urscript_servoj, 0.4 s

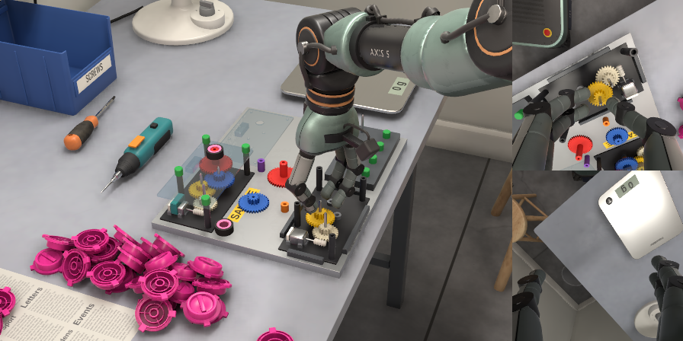R joints 57 -20 19 -11 -77 -70, 622 -18 216, 0 0 -100, 0 100 0, 126, tips 0 -75 146, 12 74 147, -12 74 147. L joints -27 29 99 24 -70 -82, 266 396 60, 2 5 -100, -5 100 5, 19, tips 0 19 145, 12 -17 147, -12 -17 146. Torso joints 889. Base. Camera -415 923 735, 69 -43 -59, -55 -83 -4
servoj([0.9921, -0.3555, 0.3253, -0.1971, -1.3517, -1.2254]) # right
rq_move(0) # right
set_thumb([0.000, -0.075, 0.146]) # right
set_index([0.012, 0.074, 0.147]) # right
set_middle([-0.012, 0.074, 0.147]) # right
servoj([-0.4665, 0.5020, 1.7195, 0.4181, -1.2208, -1.4289]) # left
rq_move(216) # left
set_thumb([0.000, 0.019, 0.145]) # left
set_index([0.012, -0.017, 0.147]) # left
set_middle([-0.012, -0.017, 0.146]) # left
set_torso([0.889])
set_base([0.000, 0.000, 0.0000])

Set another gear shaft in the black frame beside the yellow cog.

servoj([0.9988, -0.3533, 0.3129, -0.1933, -1.3455, -1.2257]) # right
servoj([-0.3763, 0.4263, 1.8365, 0.3777, -1.4477, -1.6089]) # left
rq_move(211) # left
set_thumb([0.000, 0.020, 0.145]) # left
set_index([0.012, -0.019, 0.147]) # left
set_middle([-0.012, -0.019, 0.146]) # left
